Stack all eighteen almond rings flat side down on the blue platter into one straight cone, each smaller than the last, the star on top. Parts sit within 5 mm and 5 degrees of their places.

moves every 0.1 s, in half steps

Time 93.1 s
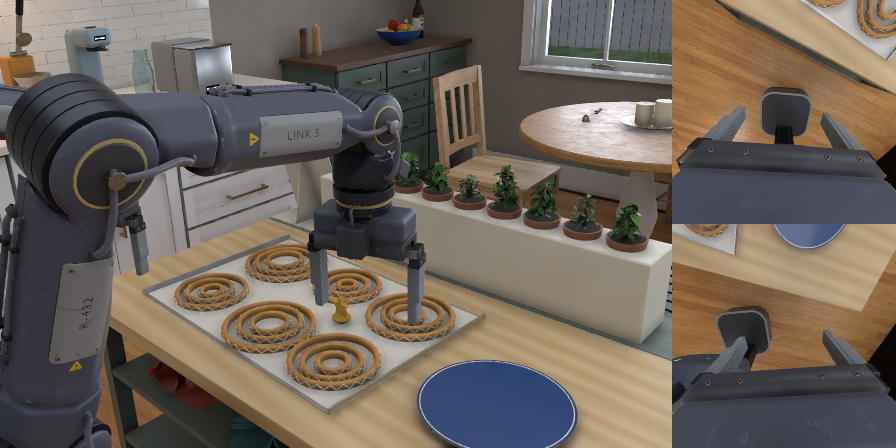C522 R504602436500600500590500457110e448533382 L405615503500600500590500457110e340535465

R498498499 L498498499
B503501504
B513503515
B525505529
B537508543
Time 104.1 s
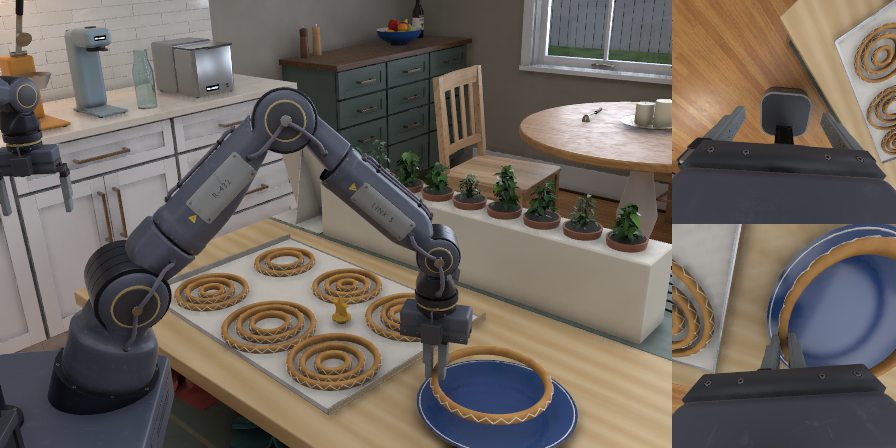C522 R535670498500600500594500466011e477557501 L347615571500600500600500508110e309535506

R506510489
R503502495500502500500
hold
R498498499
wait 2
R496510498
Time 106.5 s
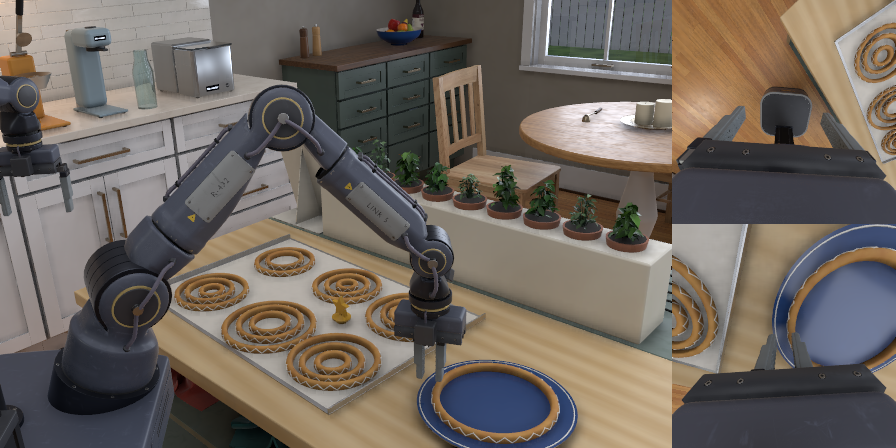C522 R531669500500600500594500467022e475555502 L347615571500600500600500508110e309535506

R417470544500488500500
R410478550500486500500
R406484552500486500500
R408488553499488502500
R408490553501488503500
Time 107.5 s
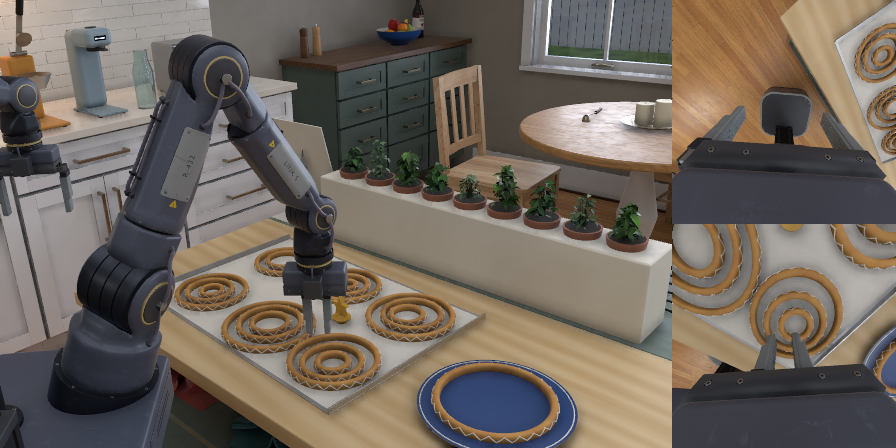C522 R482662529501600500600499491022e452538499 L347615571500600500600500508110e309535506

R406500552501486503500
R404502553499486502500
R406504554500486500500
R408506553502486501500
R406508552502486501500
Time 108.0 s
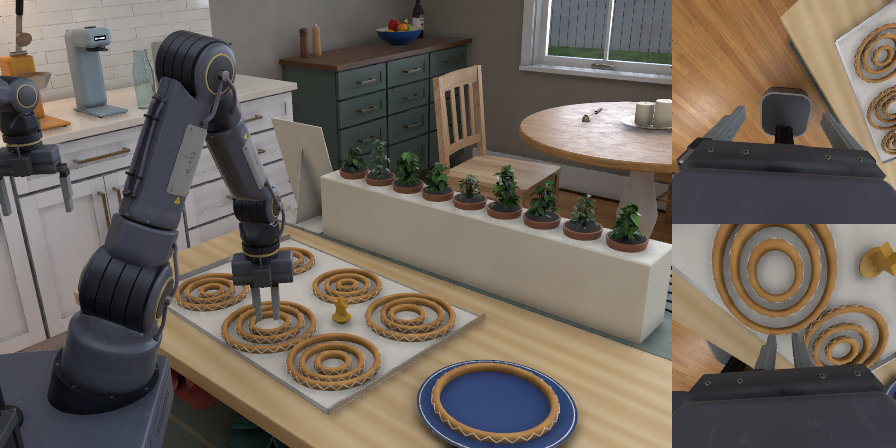C522 R457664544500600500600500505022e446537505 L347615571500600500600500508110e309535506

R413510549500488500500
R419514545500488500500e464508555
R430516538502490501500
R443518531502492501500
R463518519
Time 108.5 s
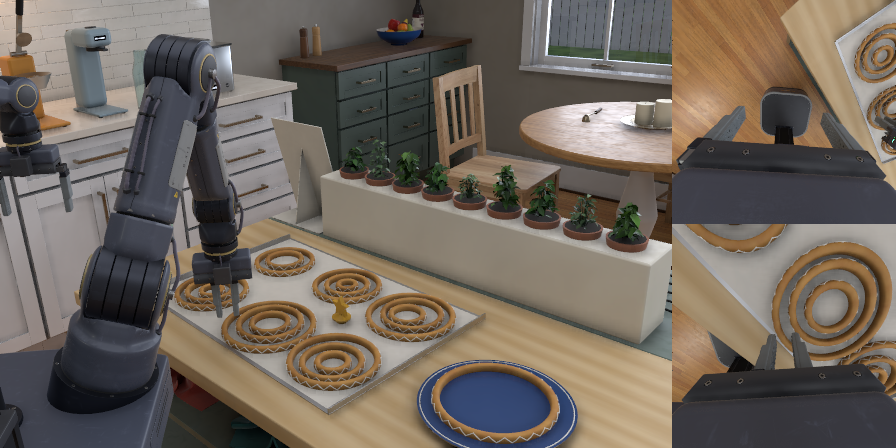C522 R437668555500600500599500515022e438540519 L347615571500600500600500508110e309535506

R477516513500496500500
R491510504
R496506500
hold
hold
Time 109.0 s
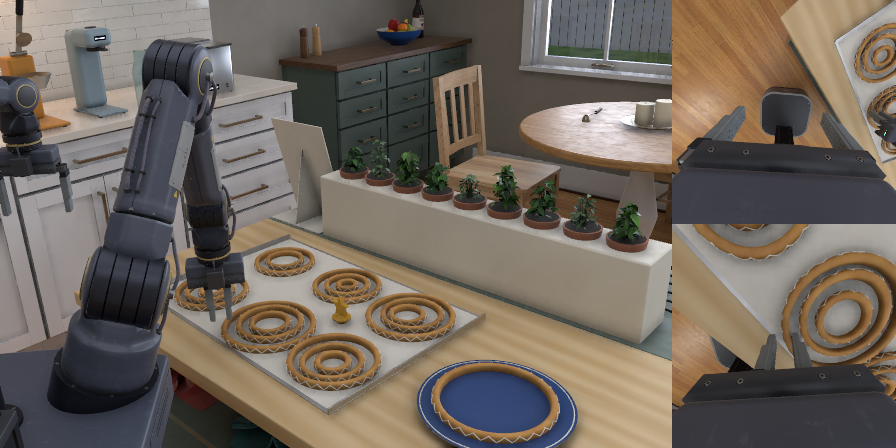C522 R434671557500600500599500516022e436542523 L347615571500600500600500508110e309535506

hold
R502516501
R504532505
R503536504
R500528500
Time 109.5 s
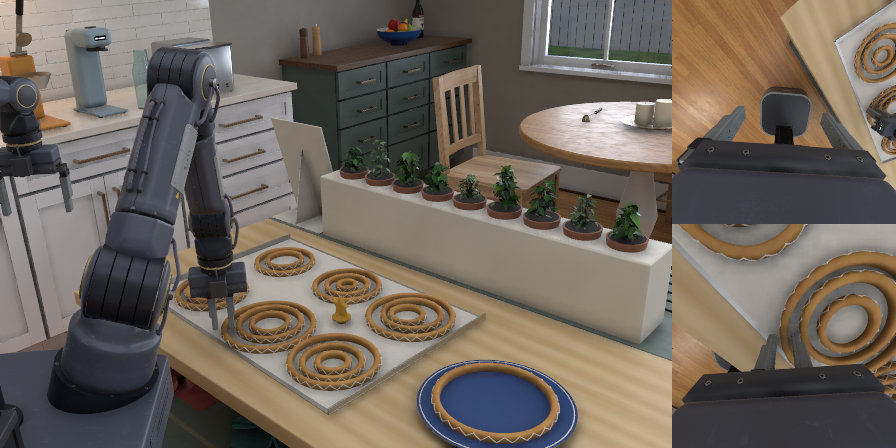C522 R435677558500600500599500516022e436545528 L347615571500600500600500508110e309535506

R499518497
R499510497
R500506500
hold
R499498497
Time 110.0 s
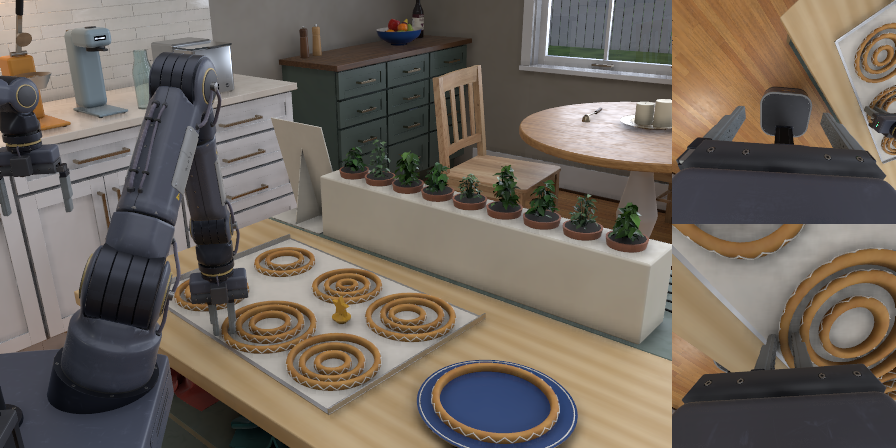C522 R435680558500600500599500516022e435547531 L347615571500600500600500508110e309535506

R499498497500500500478
hold
hold
hold
hold
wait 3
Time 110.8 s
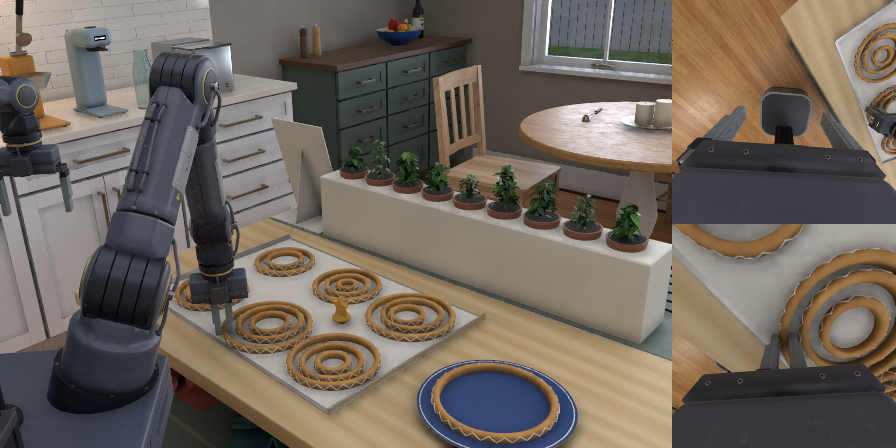C522 R435680558500600500599500516012e436547531 L347615571500600500600500508110e309535506

R499480497
R499460497
R505444496
R511430492500502500500
R530420482500506500500
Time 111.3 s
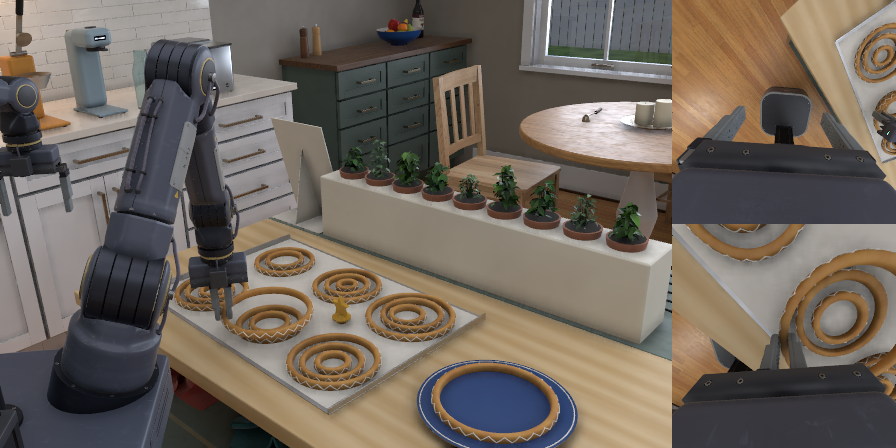C522 R436669557500600500599500516012e437541520 L347615571500600500600500508110e309535506

R547418471500508500500
R567430459500512500500
R580446452500514500500
R586462449500514500500
R592472447499516497500
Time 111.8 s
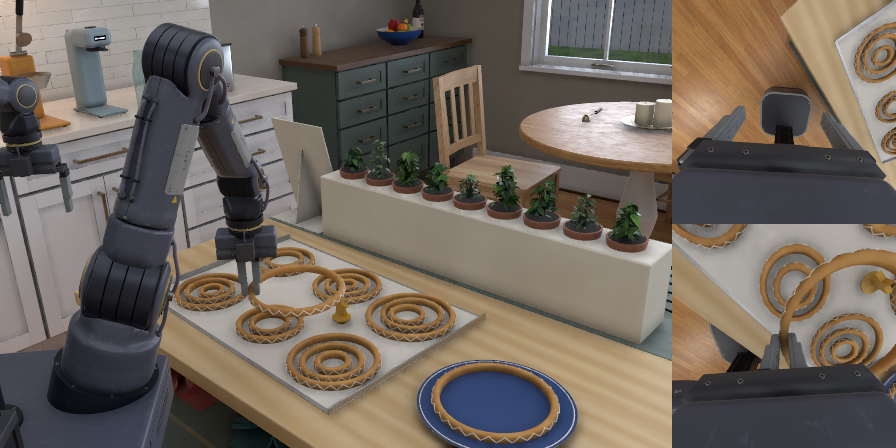C522 R454652547499600501600501505012e444534496 L347615571500600500600500508110e309535506

R592484447499516497500
R592490447499516497500
R594496446498516499500
R594500443500516500500
R595504444501516498500
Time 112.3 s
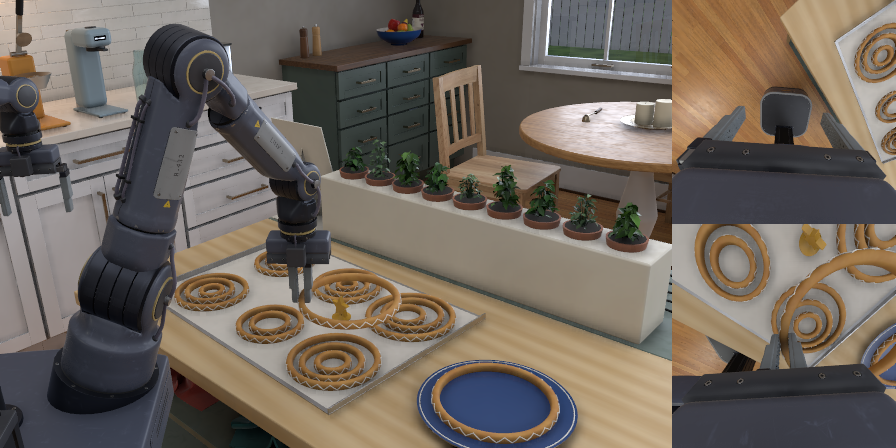C522 R480650532499600500599501489012e447534490 L347615571500600500600500508110e309535506

R592508447499516497500
R593512445499516497500
R592514447501516498500
R590516446501516498500
R590520446499516497500
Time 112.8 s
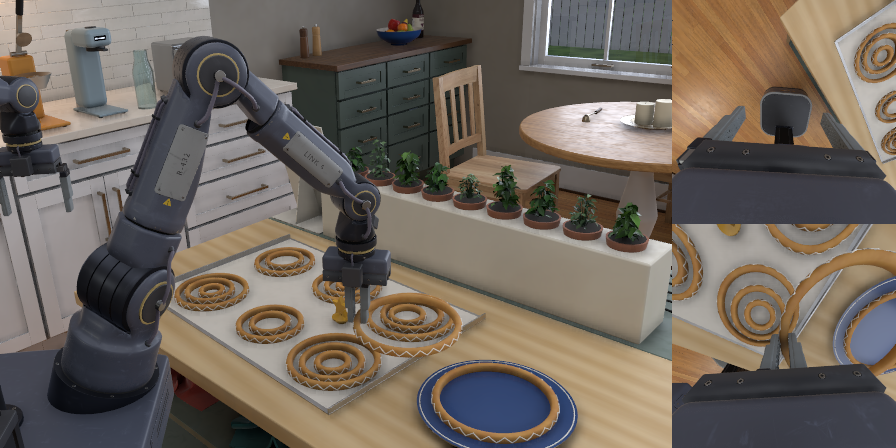C522 R505654518499600501597501475012e454539499 L347615571500600500600500508110e309535506

R593524445499516497500
R589526448498516499500
R584528449501514498500
R576530455501512498500
R561530462499512497500
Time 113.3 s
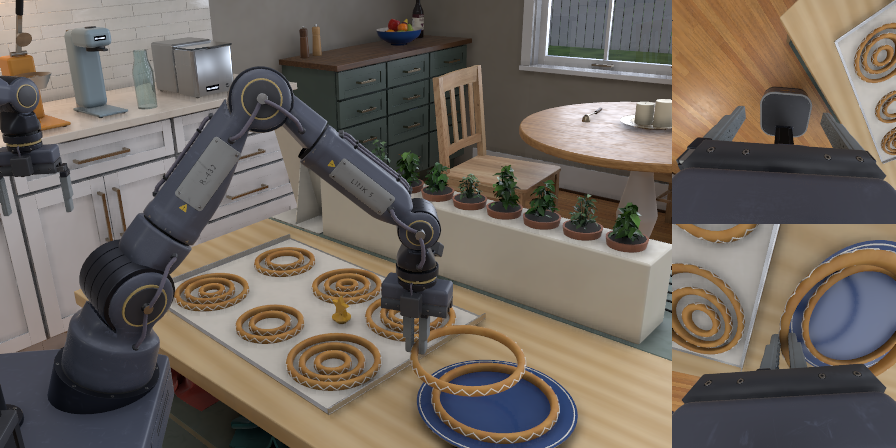C522 R529662504499600500592501461012e470552506 L347615571500600500600500508110e309535506

R547528471499510497500
R531524480
R519520485501502498500
R508512493501502498500
R502504496
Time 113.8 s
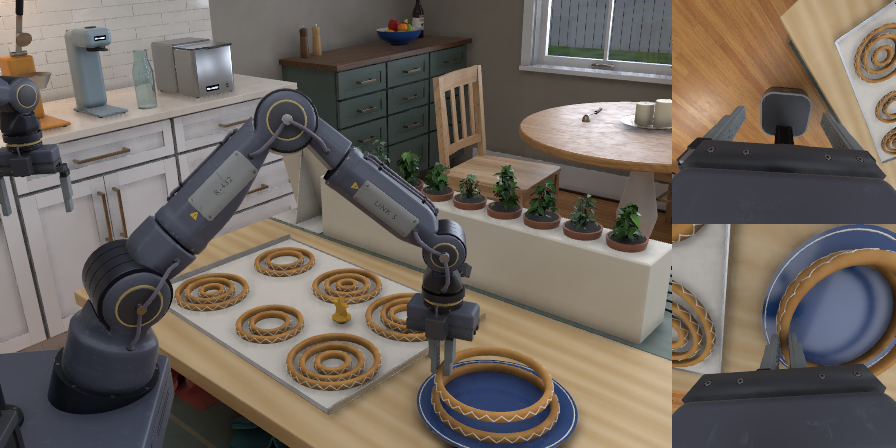C522 R537668499500600501590500457012e477560507 L347615571500600500600500508110e309535506

R498500499
hold
hold
R498510499
R500520500
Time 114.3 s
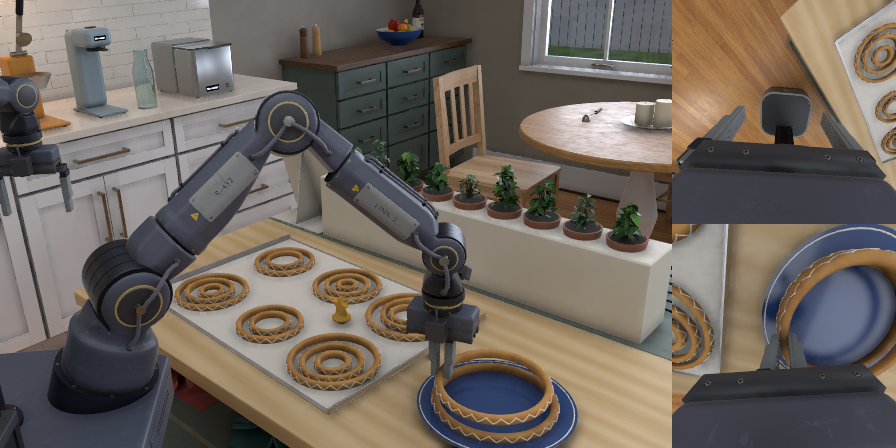C522 R537670500500600500590500457012e478560507 L347615571500600500600500508110e309535506

R500522500
R499514497
R499508497
R499506497500500500510
hold
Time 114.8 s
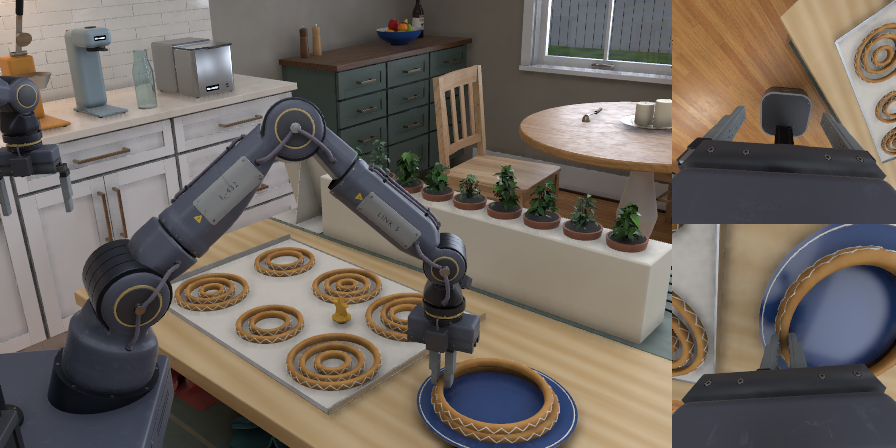C522 R537674500500600500590500457012e480563507 L347615571500600500600500508110e309535506

hold
hold
hold
hold
R498482499
R496464503
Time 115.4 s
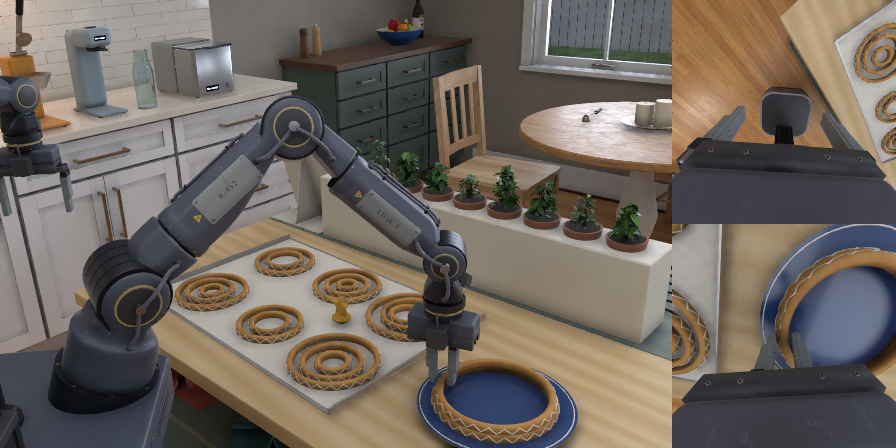C522 R537672500500600500590500457022e479562507 L347615571500600500600500508110e309535506

R489454517500496500500e475474509
R481452535500490500500
R469458563500482500500
R461470581500476500500
R455482594500472500500
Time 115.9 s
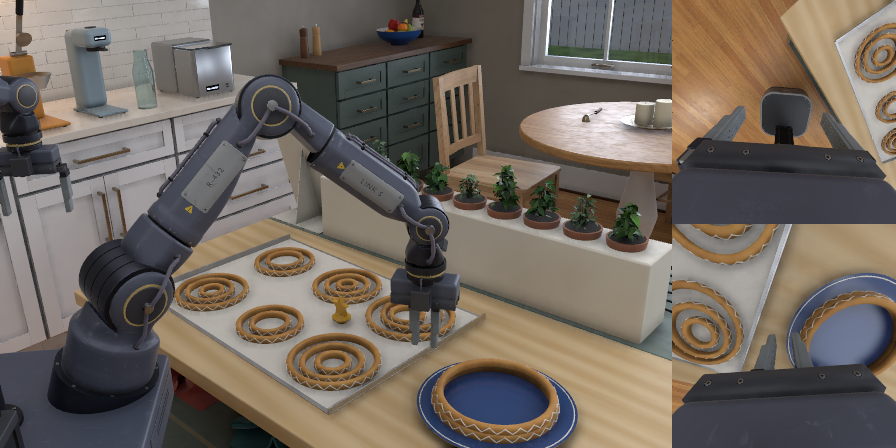C522 R530662515500600500596500471022e471554510 L347615571500600500600500508110e309534506

R454490595500472500500
R454494595500472500500
R453500597500472500500
R453506597500474500500
R456510595500474500500
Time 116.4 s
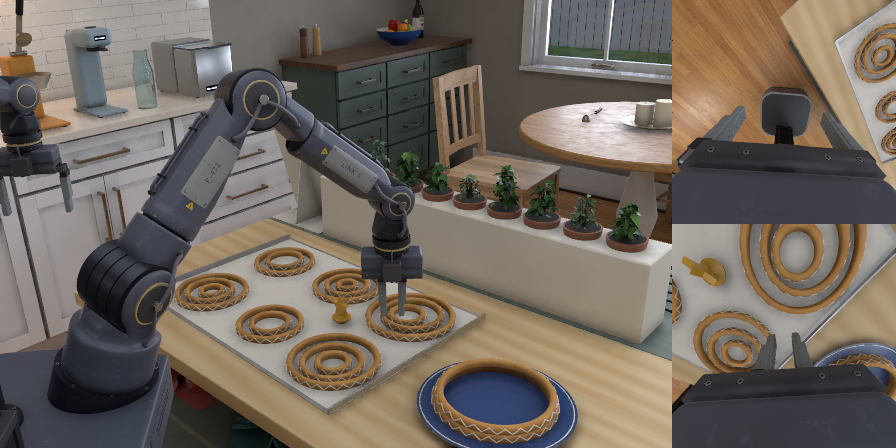C522 R518662542500600500600500496022e464552517 L347615571500600500600500508110e309534506

R457514588500474500500
R460518583500476500500
R466522568502480501500
R474524552502484501500
R483522532
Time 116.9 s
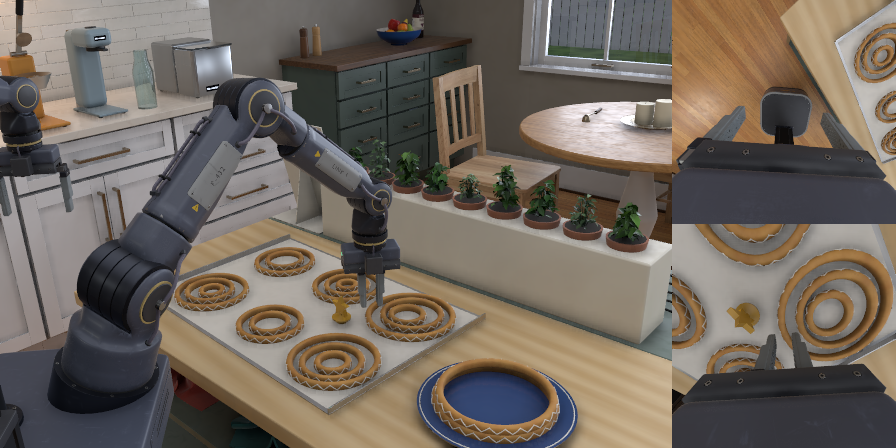C522 R510668561500600500599500515022e461557527 L347615571500600500600500508110e309534506

R491520518501496498500
R494514506e497512514
Re497506510
R498500499
hold
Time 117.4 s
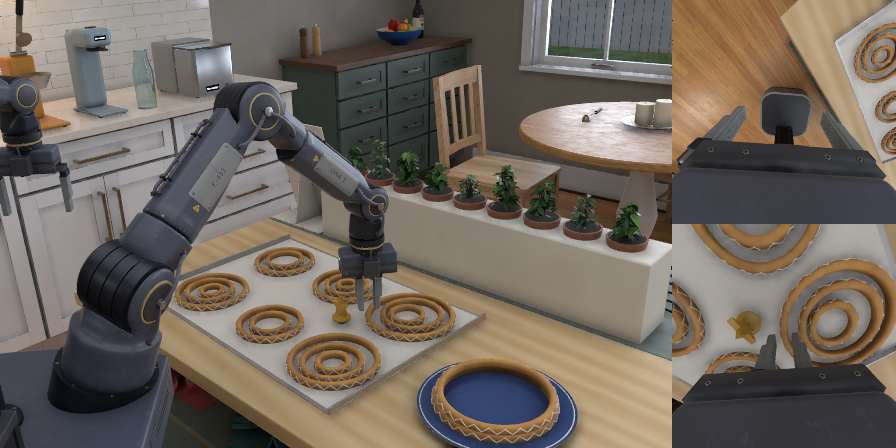C522 R509671563500600500599500516022e461559529 L347615571500600500600500508110e309534506

hold
hold
R499512497
R499528497
R498534499
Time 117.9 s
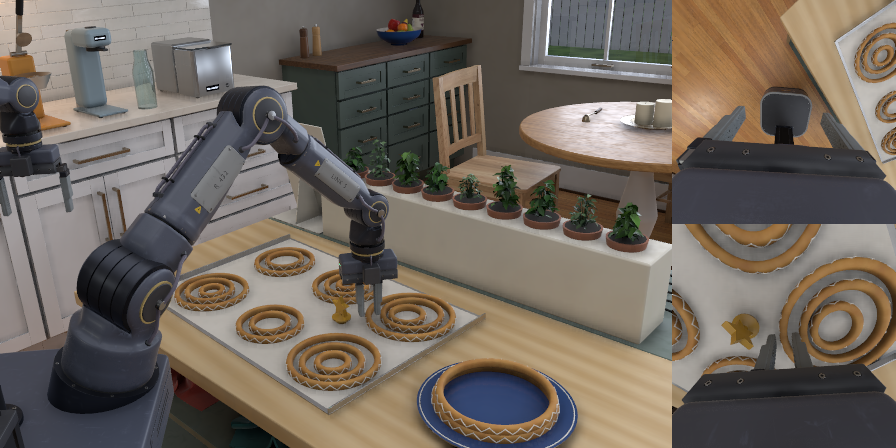C522 R509675563500600500599500516022e462561531 L347615571500600500600500508110e309534506

R498528499
R499518497
R499510497
hold
R498500499
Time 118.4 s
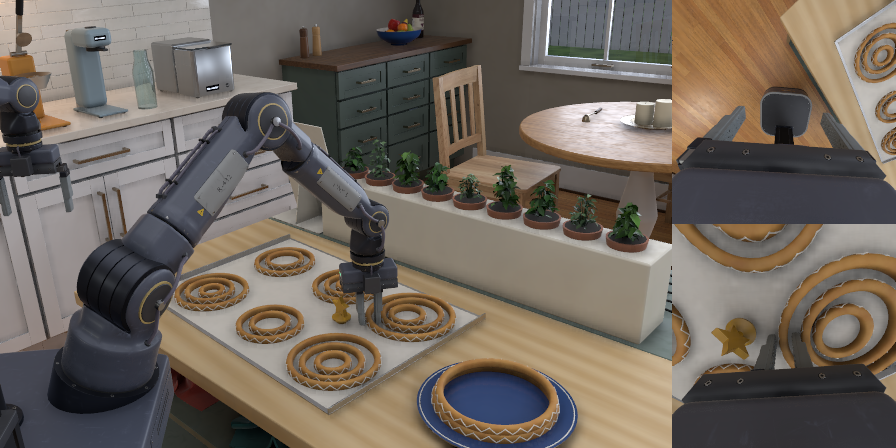C522 R509679563500600500599500516022e463564532 L347615571500600500600500508110e309534506

R498498499500498500478
hold
hold
hold
hold
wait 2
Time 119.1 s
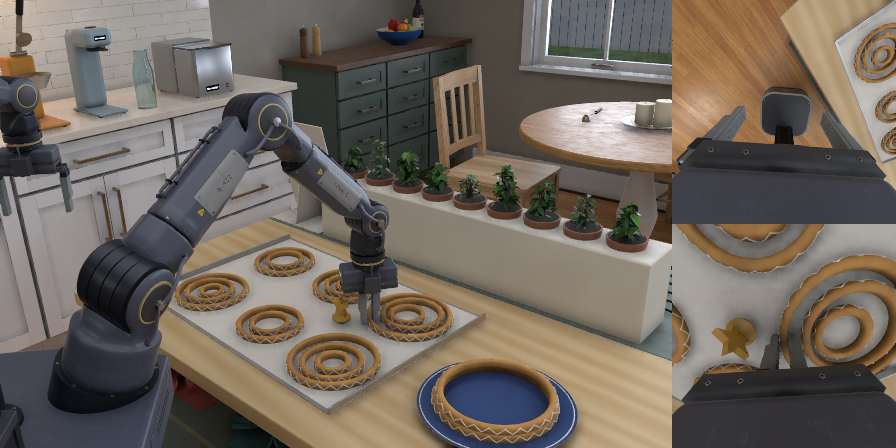C522 R509680563500600500599500517012e463565532 L347615571500600500600500508110e309534506

hold
R499480497
R500462496500502500500
R506448480500506500500
R514444462500510500500
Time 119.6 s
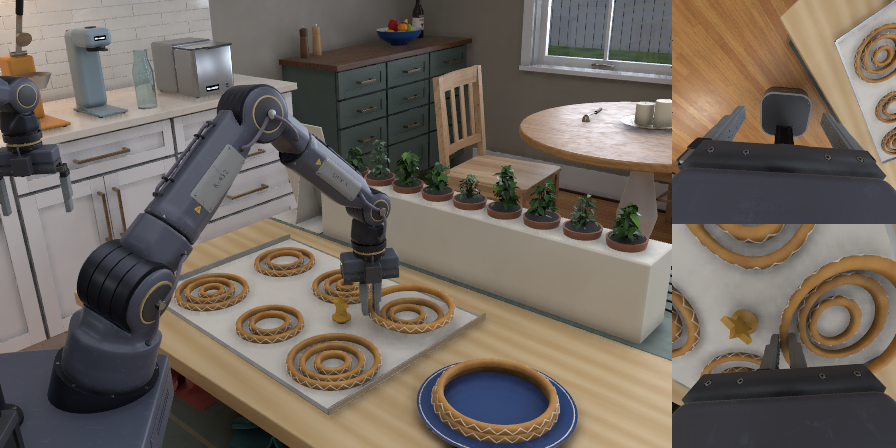C522 R510672560500600500599500514012e462561529 L347615571500600500600500508110e309534506

R527448437500516500500
R537456418501522498500
R543464403500526500500
R544470401500528500500
R543478403500526500500
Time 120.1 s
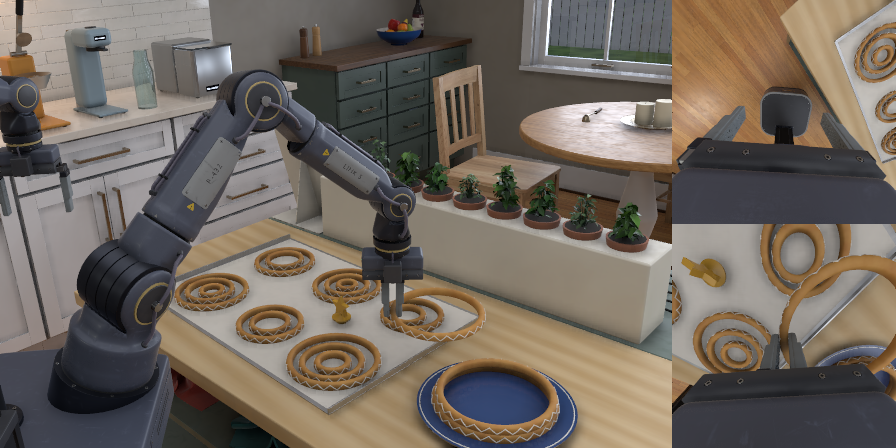C522 R521662537500600500600500491012e464553517 L347615571500600500600500507110e309534506

R545482399501526498500e513496471
R544486401500526500500
R543490403498528499500
R544496405499526497500
R540504412499524497500
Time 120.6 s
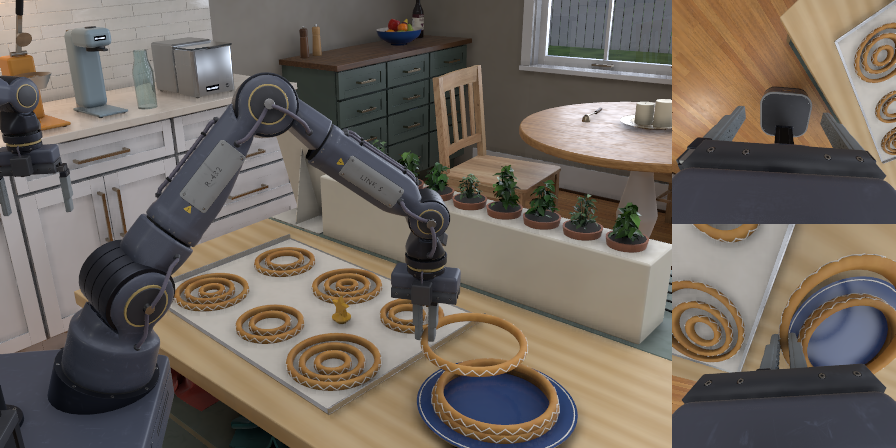C522 R533660511500600500594500467012e470553510 L347615571500600500600500508110e309535506

R533510425500520500500
R525514441500516500500
R515518458498512499500
R509516475499506497500
R503512490
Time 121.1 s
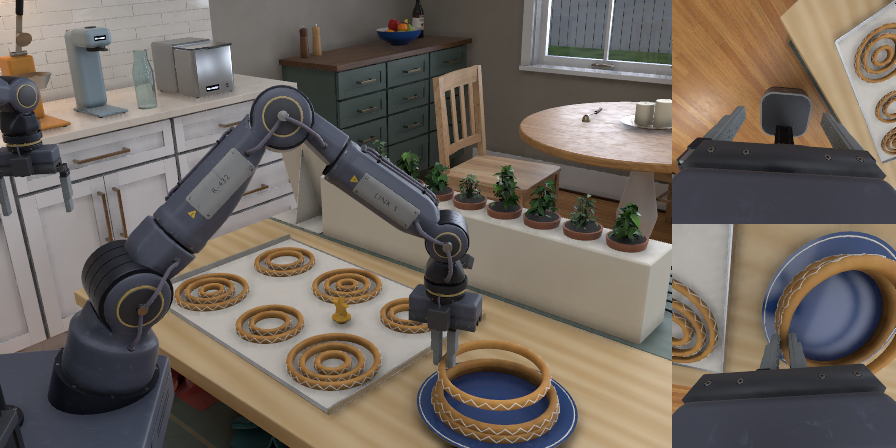C522 R538665499500600500590500457012e476558507 L347615571500600500600500508110e309535506

R500506496
hold
hold
R498508499
R499520497
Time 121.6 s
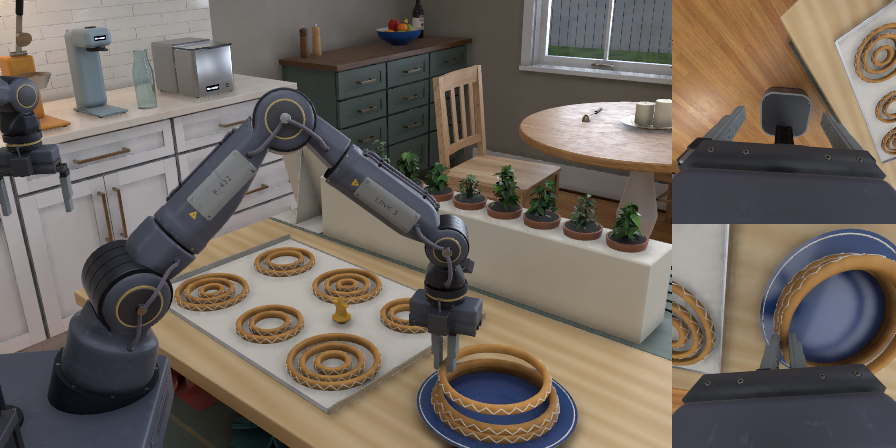C522 R538667499500600500590500457012e477559507 L347615571500600500600500508110e309535506

R499522497
R499516497
R498508499
R498506499502500501510
hold
